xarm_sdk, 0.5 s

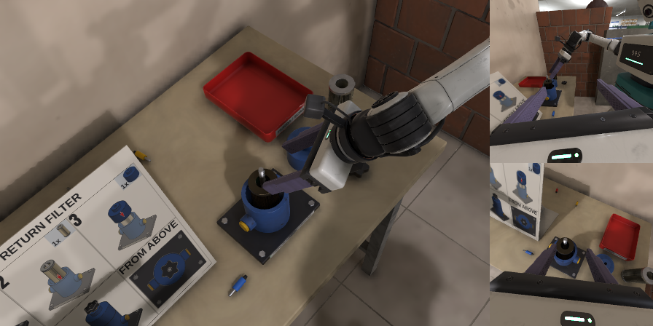R 551 -155 1029, 63 11 -77, 18 -98 0, 76. L 445 182 1128, -7 -98 -20, -99 5 11, 128. Camera 305 171 1695, 38 -38 -84, -81 -57 -12
right.set_servo_cartesian([550.5, -155.3, 1029.2, 179.8, -39.5, 10.5])
right.set_gripper_position(502)
left.set_servo_cartesian([444.9, 181.5, 1128.0, 150.7, -76.8, -64.4])
left.set_gripper_position(850)

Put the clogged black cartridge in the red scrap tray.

right.set_servo_cartesian([577.5, -132.5, 979.6, 180.0, -39.8, 11.8])
left.set_servo_cartesian([444.8, 181.6, 1128.1, 150.6, -76.8, -64.3])
